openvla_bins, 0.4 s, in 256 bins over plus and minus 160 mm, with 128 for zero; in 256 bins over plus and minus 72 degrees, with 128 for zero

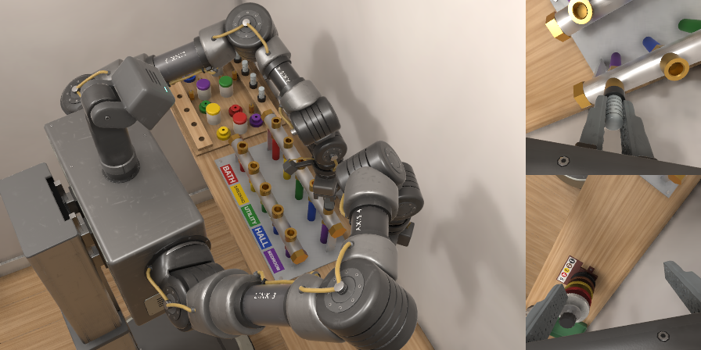R 217 148 1167, 1 59 81, 34 -76 55, 110. L 160 58 1469, 13 61 78, 26 -78 56, 17. Base. Camera 1422, -1 -59 -81

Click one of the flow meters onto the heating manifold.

128 128 128 128 128 128 255 128 128 128 128 128 128 68 128 128 128
